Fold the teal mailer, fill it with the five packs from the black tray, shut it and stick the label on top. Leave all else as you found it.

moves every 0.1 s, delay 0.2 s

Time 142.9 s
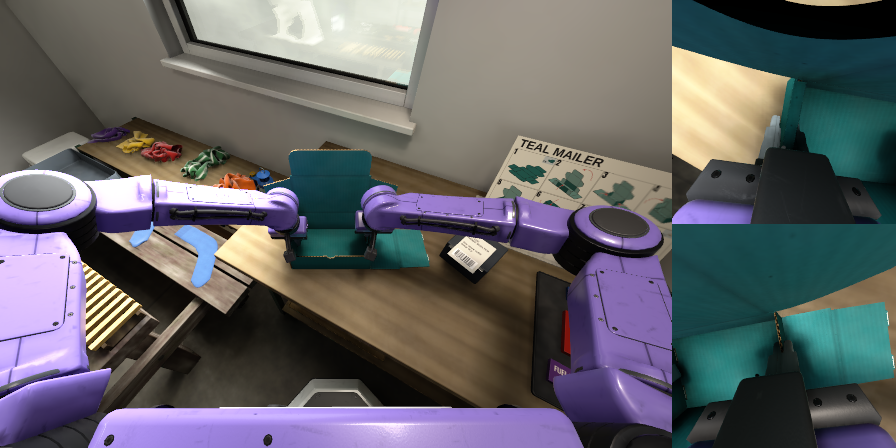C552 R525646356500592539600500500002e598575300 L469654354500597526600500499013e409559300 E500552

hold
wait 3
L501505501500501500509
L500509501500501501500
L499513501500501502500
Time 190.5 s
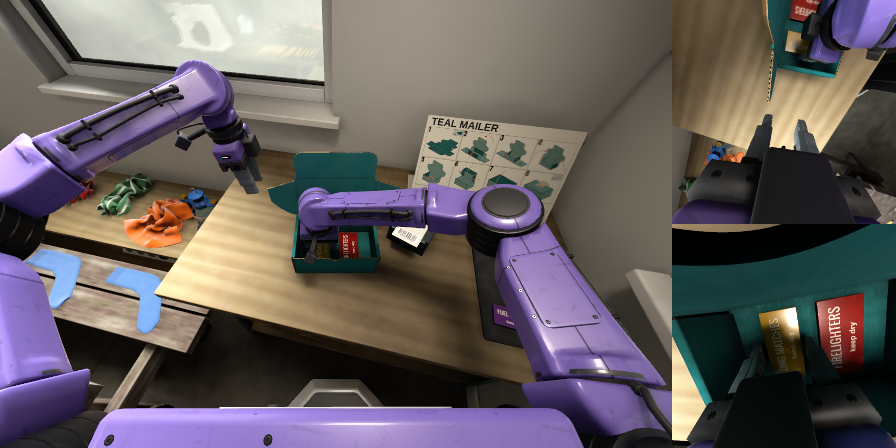C552 R490651348500598518600500501059e565570308 L451601358512599499501499400033e396555290 E500552

R511439490499504500500e517465494
R527456487499510500500e527469492
R544475483500517499500e539474489
R557489481500522499500e547479486
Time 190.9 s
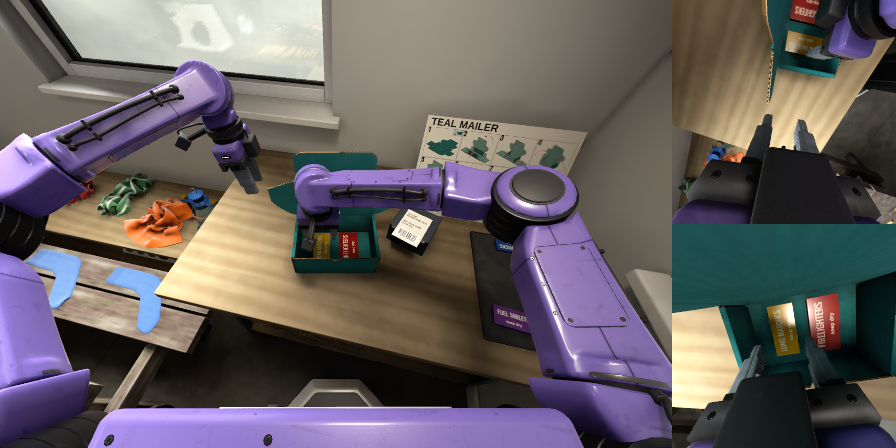C552 R491632345500598518600501499059e570559307 L451601358512599499501499400033e396555291 E500552

R563496479500524499500e550482483
R566499479500525499500e550485480
R566500479500526499500e551486476
R565500479500526499500e550489473
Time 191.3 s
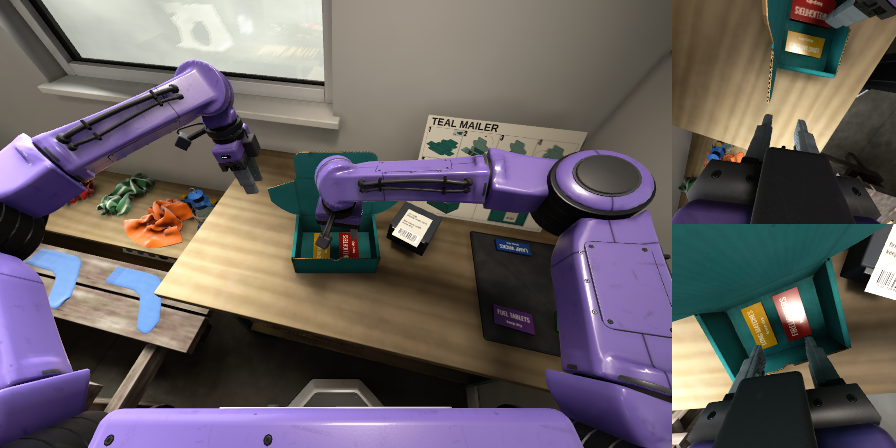C552 R508627340504598518597501477059e586553302 L451601358512599499501499400033e396555291 E500552

R565500478500526499500e548493471
R565501478500525499500
R566501478500525499504
R566501478500526499500e546500461
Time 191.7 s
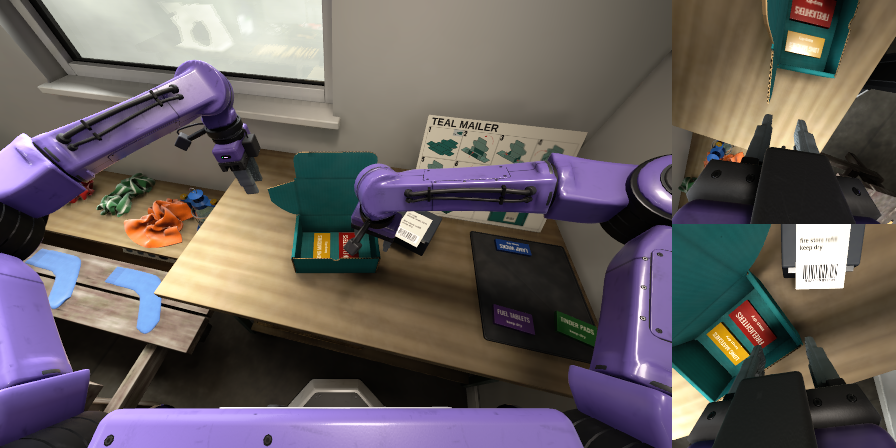C552 R529627333509598517587501451059e601550293 L451601358512599499501499400033e396555291 E500552

R565500477500526499504e543504459
R565500477500526498500e543509456
R565500476500525498505
R565501476500525498500
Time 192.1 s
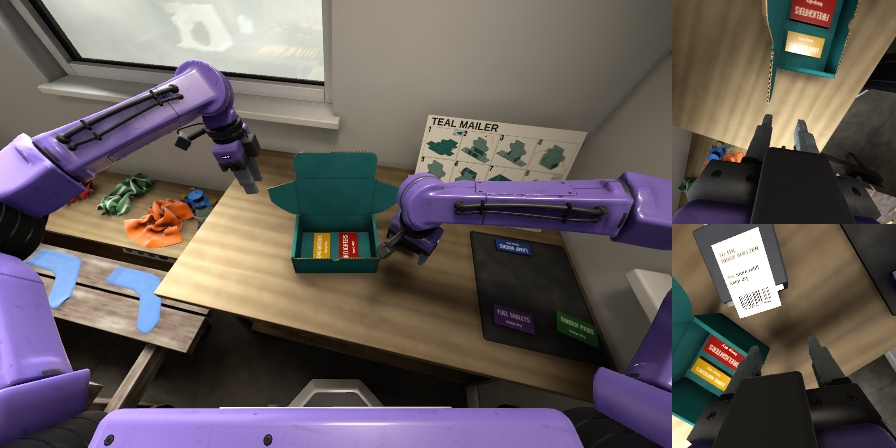C552 R550627326514598515570501429067e616551280 L451601358512599499501499400033e396555291 E500552

R564501476500525499505
R564501476500526499500
R564501476500526498504
R564502476500526498500
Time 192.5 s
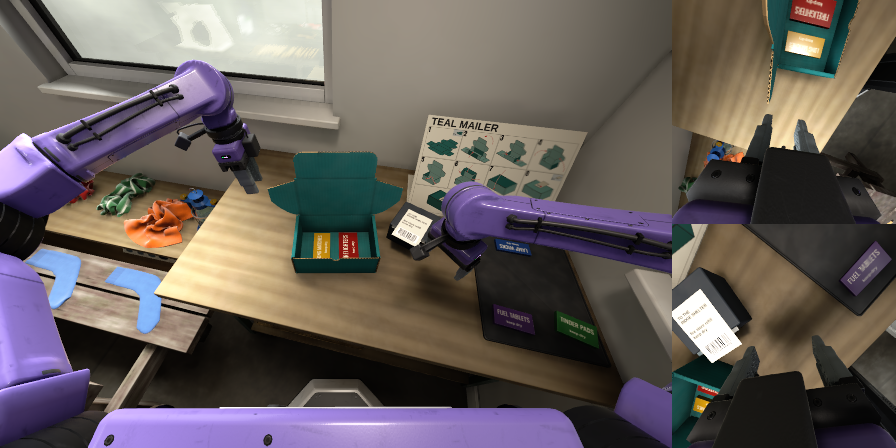C552 R570627319518598511549501413077e628557263 L451601358512599499501499400033e396555291 E500552

R564502476500525498500
R564503476499525498500
R565503476499525498500e503549447
R565504476499526498500e497544452
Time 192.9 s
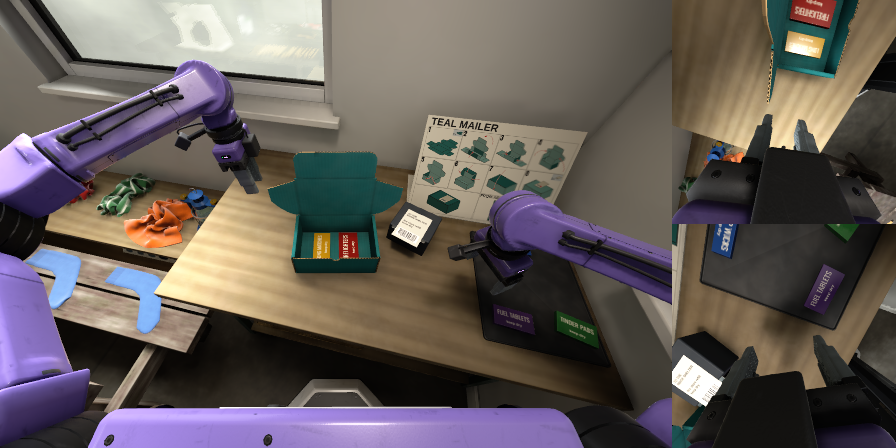C552 R590627312521598506523501403081e635573244 L451601358512599499501499400033e396555291 E500552

R565505476499526498500
R564506477499526498500
R562509477499526498500e492519466
R560514478499525498500e492514471
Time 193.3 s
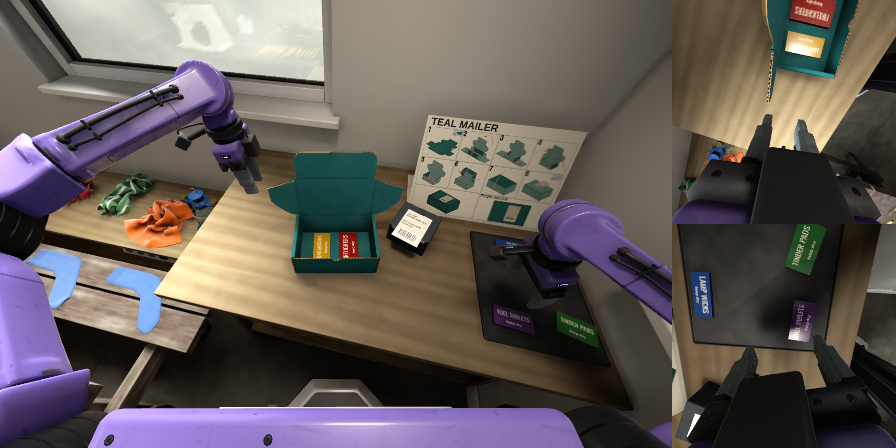C552 R611628305523597499495500400081e634586228 L451601358512599499501499400033e396555291 E500552

R556521479499524498500e493510474
R551529481499523498500e493511480
R541529484499520498500e494510486
R528523489499514498500
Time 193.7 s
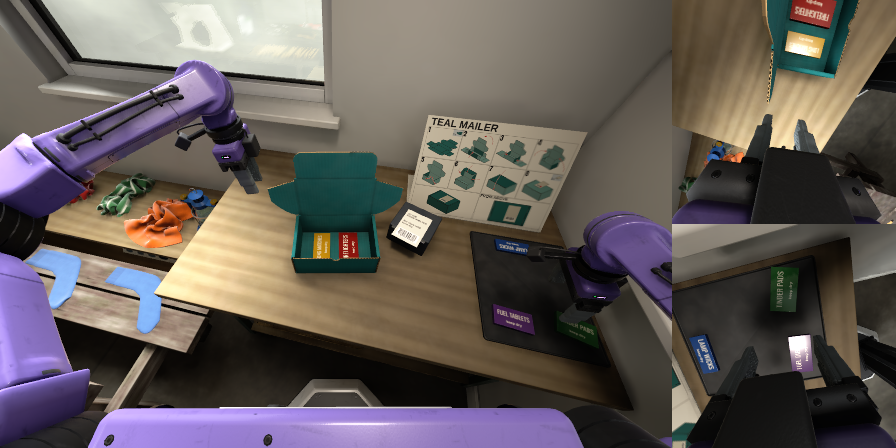C552 R629633298523597493469500405081e631590220 L451601358512599499501499400033e396555291 E500552

R516513494500508499500
R507506497
hold
hold
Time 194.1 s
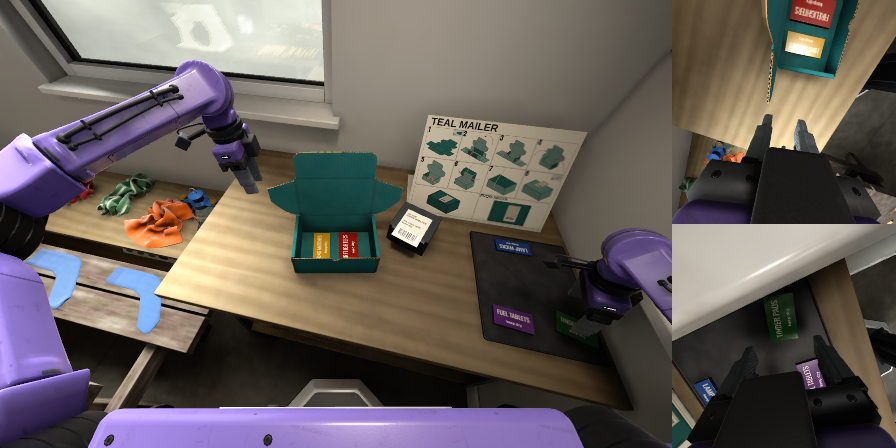C552 R638640295523597488455500411081e630592218 L451601358512599499501499400033e396555291 E500552

hold
R508521497
R514540494e493515494
R516548493e492517493
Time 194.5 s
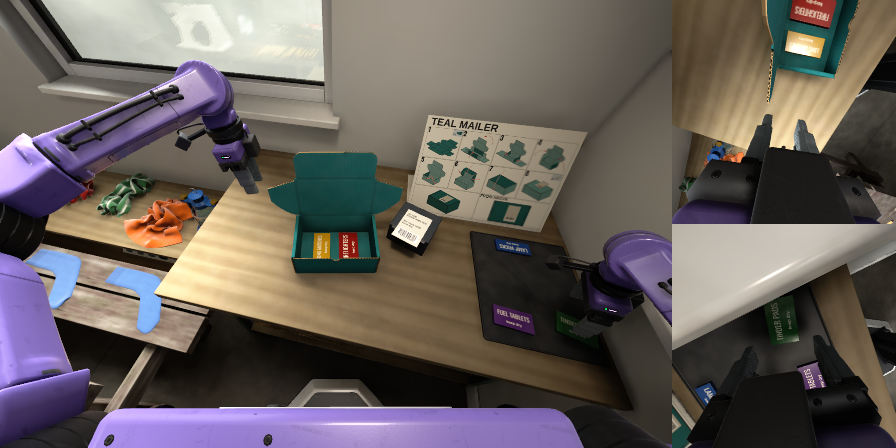C552 R639641295523597489454500411081e630593217 L451601358512599499501499400033e396555291 E500552

R512539494e494513496
R506523497500500499500e496509497
Re498505498
hold
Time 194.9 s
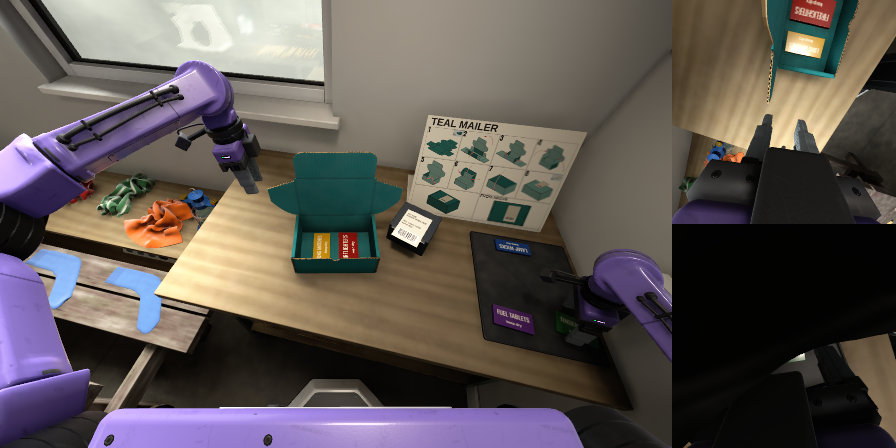C552 R643653293522597488454500411081e628597216 L451601358512599499501499400033e396555291 E500552

hold
hold
hold
R500500500500500500467
hold
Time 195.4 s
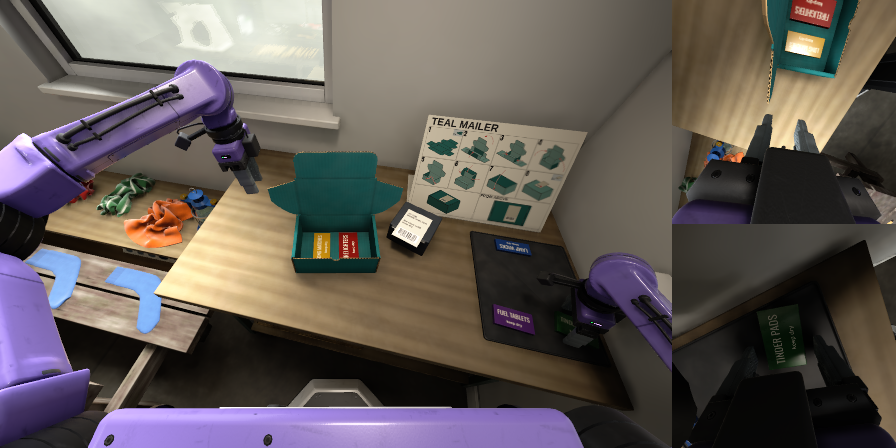C552 R643655293523597488454500411081e628598215 L451601358512599499501499400033e396555291 E500552

hold
hold
R500498500
R499495500
R496482501
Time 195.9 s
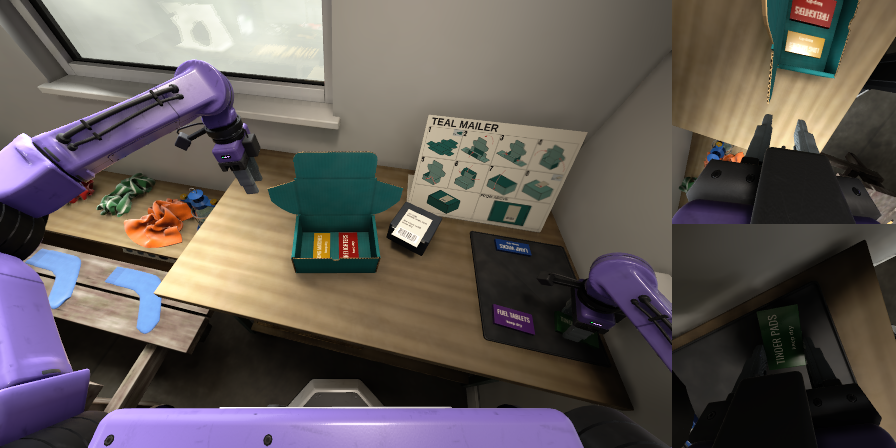C552 R643655293523597488454500411053e628598215 L451601358512599499501499400033e396555291 E500552

R492463503
R484448507500497500500
R474443510500491500500e508483510
R463449514499484500500
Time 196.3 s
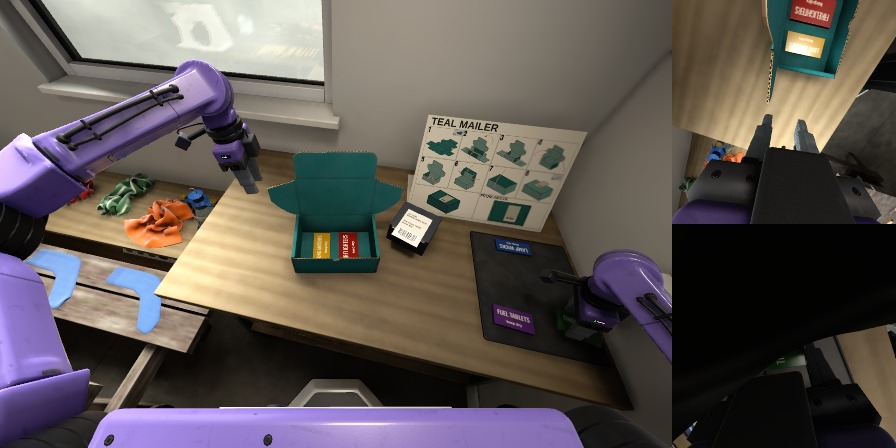C552 R642648293523597489454501411053e629595216 L451601358512599499501499400033e396555291 E500552

R453458517499479500500
R447470519499476500500
R442480521499475501500
R440488521500475501500
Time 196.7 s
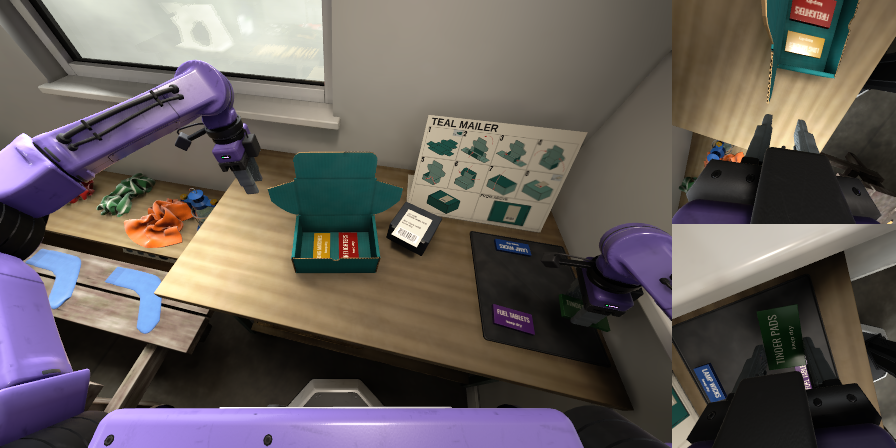C552 R630633298525596492469501405053e632589221 L451601358512599499501499400033e396555291 E500552

R437493522500475501500
R435496522500475501500
R434497523500475501500
R434497523500475501500
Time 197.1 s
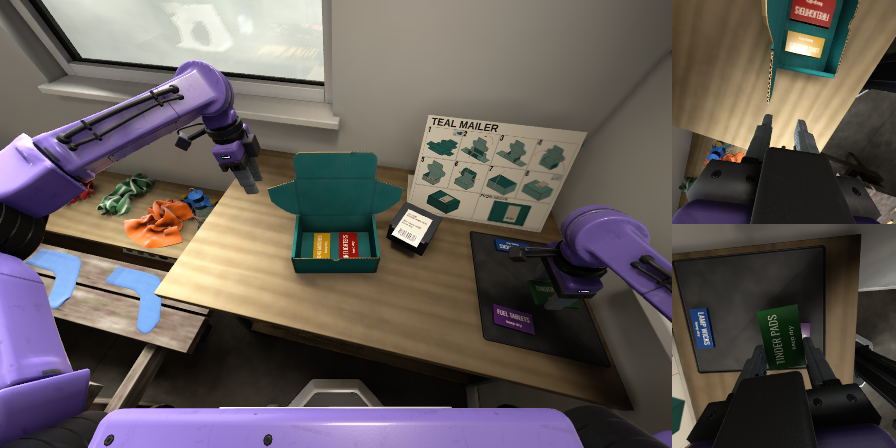C552 R611628304526597499496500400053e635581232 L451601358512599499501499400033e396555291 E500552

R434497523500474501500
R435498523500474501500
R435499523500474501500
R435500523501474501500
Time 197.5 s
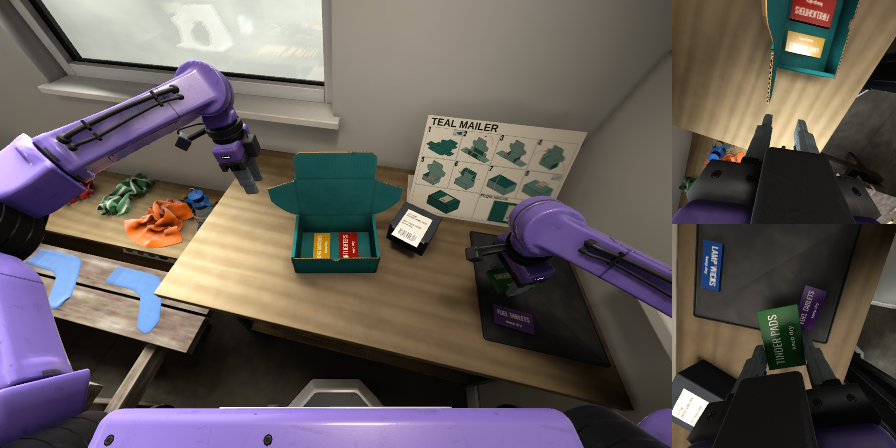C552 R591627312526597506523499403053e634568250 L451601358512599499501499400033e396555291 E500552

R434500523501474501500
R434500523501474501500
R433500523500474501500e463478554
R433500523500475501500e460484551
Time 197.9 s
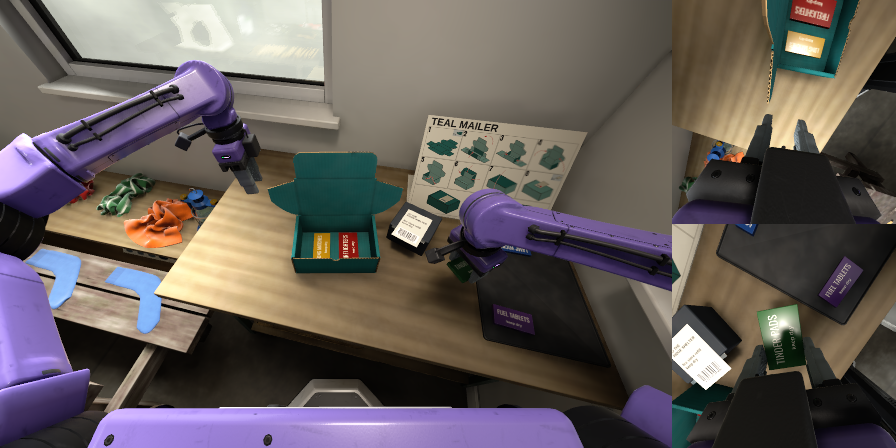C552 R570627319523596513549500413053e625556269 L451601358512599499501499400033e396555291 E500552

R433500522500475501500e457490548
R433501521500475501500e456494544
R433501520501474501500e455498540
R433501520501474501500e455501537
